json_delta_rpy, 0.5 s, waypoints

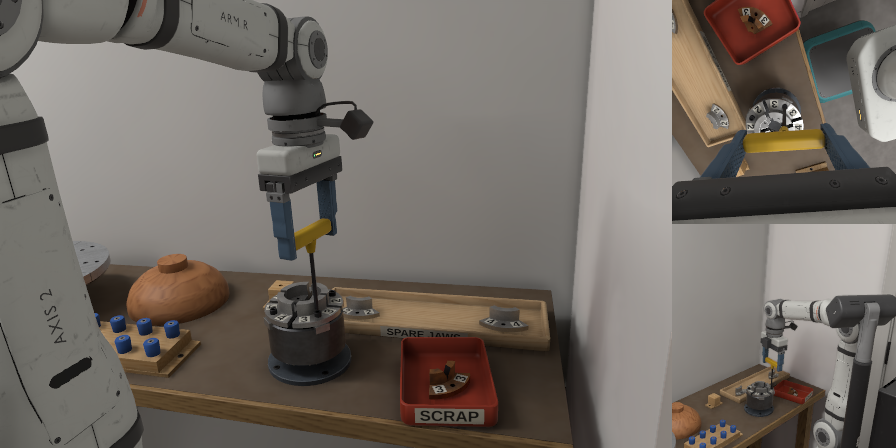R 397 -59 202, -1 -1 -100, -97 23 1, 81. Camera -198 -310 438, 89 32 -32, 31 -95 -8

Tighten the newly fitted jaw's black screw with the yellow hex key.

{"arm": {"position": {"x": -3.6, "y": 0.9, "z": 0.3}, "rotation": {"roll": 0.5, "pitch": -0.1, "yaw": 68.0}, "grip": 0.65}}
